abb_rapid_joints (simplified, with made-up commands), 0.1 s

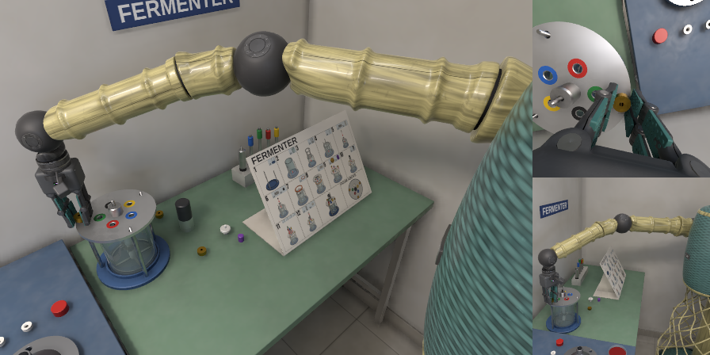R joints 95 -6 55 40 -59 -73 -96, 960 135 205, -1 0 -100, 70 71 -1, 24. Torso joints 747. Base. Camera 208 408 784, 46 -66 -59, -83 -56 -2
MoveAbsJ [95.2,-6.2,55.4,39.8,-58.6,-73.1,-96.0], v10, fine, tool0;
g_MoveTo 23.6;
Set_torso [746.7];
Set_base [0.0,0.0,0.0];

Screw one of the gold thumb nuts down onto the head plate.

MoveAbsJ [95.6,-6.7,53.8,39.9,-57.0,-72.1,-69.7], v80, fine, tool0;
g_MoveTo 18.0;
Set_torso [750.1];
